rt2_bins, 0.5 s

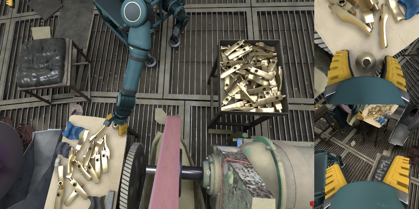R 526 -86 738, 14 76 -64, 99 -12 7, 87. L 596 539 457, 59 -1 -81, -1 -100 0, 68. Camera 494 869 1378, -12 -28 -95, -75 65 -10

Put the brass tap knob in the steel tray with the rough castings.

0 128 128 128 128 128 128 1 128 128 128 128 128 129 172
